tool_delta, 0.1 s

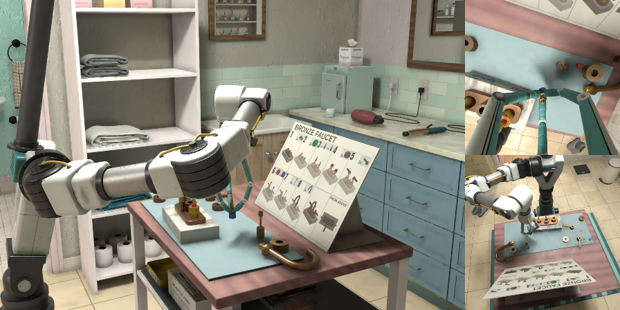R -5 483 1330, 1 100 0, 19 0 -98, 9, tips 0 -10 198, 10 5 199, -10 6 199. Base. Camera 581, 0 25 97, 100 1 0

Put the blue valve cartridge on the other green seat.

R462453477501500530491t500511496i485492493m516491493 B500500500
